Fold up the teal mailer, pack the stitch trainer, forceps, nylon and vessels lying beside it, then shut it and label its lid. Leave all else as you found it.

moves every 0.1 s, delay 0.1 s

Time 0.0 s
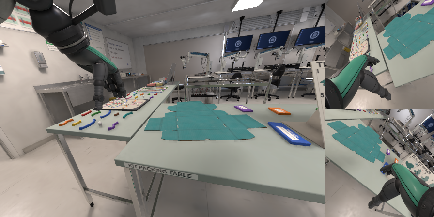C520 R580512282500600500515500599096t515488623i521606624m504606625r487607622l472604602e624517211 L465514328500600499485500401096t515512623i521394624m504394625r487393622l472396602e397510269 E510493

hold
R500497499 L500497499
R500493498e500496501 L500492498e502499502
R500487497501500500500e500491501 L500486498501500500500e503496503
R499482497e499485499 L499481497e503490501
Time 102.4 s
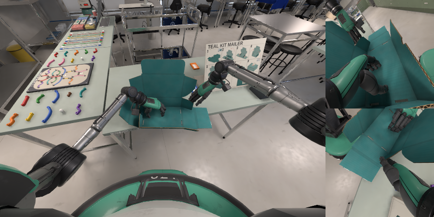C554 R568622357546589497412547507030t555604574i526644597m504654602r482645597l460623586e603557286 L492634340503600495402502481062t515492624i521415625m503415625r487414622l472412609e424591269 E500550

R484496472499511500500
R481496475499511500500
R477497477499512500500i502500500e505498495
R474497481499513501500 Lm500498500
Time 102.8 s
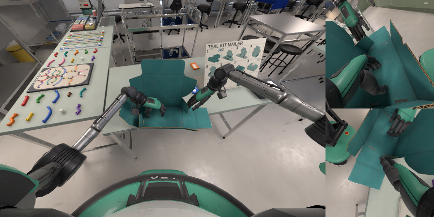C554 R562620345546588490414547521029t555604574i527643597m504654602r482645597l460623586e609557280 L492634340503600495402502481062t515492624i521415625m504415625r487414622l472412609e424591270 E500550

R471497486499514501500
R469499490499515501500
R468500494500515500500i499501499
R469503499500515500500
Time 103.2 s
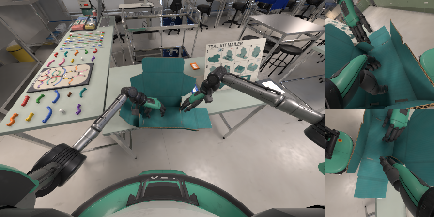C554 R550619338542589480420547538029t555604574i528642597m503652603r482645597l460623586e608558280 L491634341503600495402502481062t515492624i521415625m504415625r487414622l472412609e424591270 E500550

R471505503500514500500m502502498
R475507506500513500500
R481507506500510500500m501502498
R490504504500505500500m500502497
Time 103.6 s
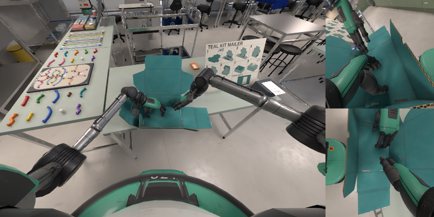C554 R538621338538588472430547553030t555604574i527643597m505653602r482645597l460623586e601561285 L492634340502600495402502481062t515492624i521415625m504415625r487414622l472412609e425591270 E500550

Rm500502497 Lm500498501
Rm500502497
Rm500500499
hold
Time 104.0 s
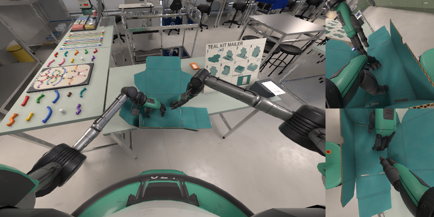C554 R536622339537588470432547557030t555604574i527643597m505655600r482645597l460623586e599562286 L492634340502600495402502481062t515492624i521415625m504415625r487414622l472412609e425591270 E500550

Rm499499501
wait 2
Rm499499501 Lm500498501
Rm499499501
Rm499499502
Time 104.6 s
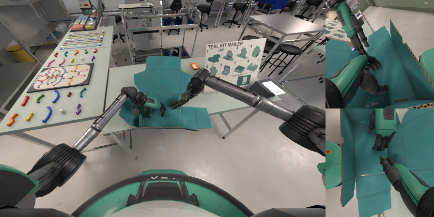C554 R536622339536588471432547556030t555604574i527643597m505654601r482645597l460623586e599562286 L492634341503600495402502481062t515492624i521415625m504415625r487414622l472412609e425591270 E500550

R503499499500499500500m499500501
R512496497500494500500m499499501
R521493496500489500500m499500500
R527493497500486500500
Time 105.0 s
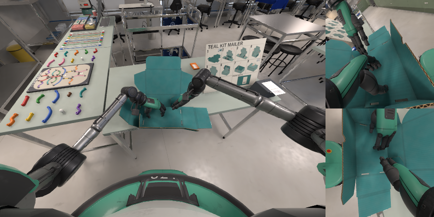C554 R538621338537588472430547554030t555604574i527643597m504653603r482645597l460623586e601562285 L492634340503600495402502481062t515492624i521415625m504414625r487414622l472412609e425591269 E500550

R530494499500484500500
R533496503499483500500
R535497502499483500500m501500500
R537498496500484501500
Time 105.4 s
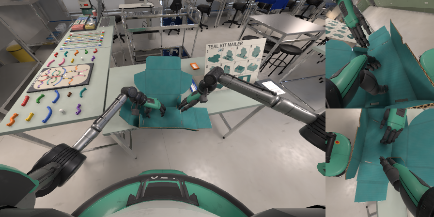C554 R550619338542589481420546537030t555604574i527643597m504653602r482645597l460623586e608558280 L492634341503600496402502481062t515492624i521415625m504415625r487414622l472412609e425591270 E500550

R537499488501485502500
R533499483501487502500
R525499485500491502500
R513500491499495501500
